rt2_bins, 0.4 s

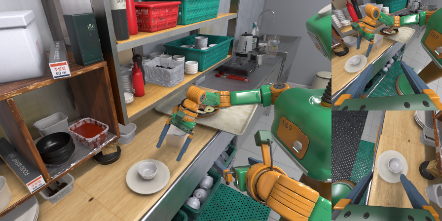R 490 -76 119, 48 23 -85, 71 -67 22, 80. L 344 128 236, -7 -84 -54, -100 6 4, 80. Camera 554 480 623, -9 -86 -51, -99 13 -4

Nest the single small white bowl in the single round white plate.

0 128 128 129 128 128 128 0 128 128 128 128 128 128 0
